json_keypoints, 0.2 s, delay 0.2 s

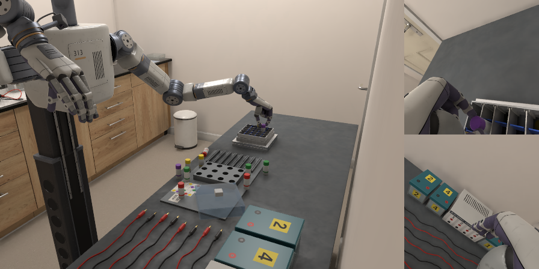R 444 -375 422, 0 0 -100, 100 0 0, 96, tips 15 -12 123, 21 106 124, 4 106 125, -13 107 122, -28 104 102. L 584 573 90, 2 1 -100, -77 -64 -2, 7, tips 15 -31 124, 15 -62 125, 7 -45 63, -10 -43 56, -22 -41 51. Base. Camera 985 -832 632, -42 82 -38, 89 45 -1
{"right": {"points": [444.1, -375.4, 542.4, 386.1, -375.3, 422.4, 502.1, -375.3, 422.4], "thumb": [15.0, -12.0, 123.1], "index": [21.1, 105.6, 124.2], "middle": [4.0, 106.3, 125.3], "ring": [-12.5, 106.7, 121.6], "little": [-28.1, 104.4, 102.2]}, "left": {"points": [582.5, 571.2, 209.7, 573.8, 564.0, 89.5, 594.9, 581.5, 90.0], "thumb": [15.4, -31.2, 123.7], "index": [15.4, -62.0, 125.1], "middle": [6.9, -45.2, 62.7], "ring": [-10.5, -42.8, 55.8], "little": [-21.9, -41.5, 50.6]}, "base": [0.0, 0.0, 0.000]}

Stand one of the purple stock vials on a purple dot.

{"right": {"points": [443.9, -375.5, 542.4, 385.9, -375.4, 422.4, 501.9, -375.4, 422.4]}, "left": {"points": [581.8, 570.9, 199.0, 576.1, 566.2, 78.8, 591.5, 579.0, 79.2], "thumb": [16.1, -41.9, 120.8], "index": [16.9, -50.1, 122.1], "middle": [6.9, -44.8, 62.9], "ring": [-10.7, -43.1, 55.7], "little": [-21.2, -41.1, 50.8]}}
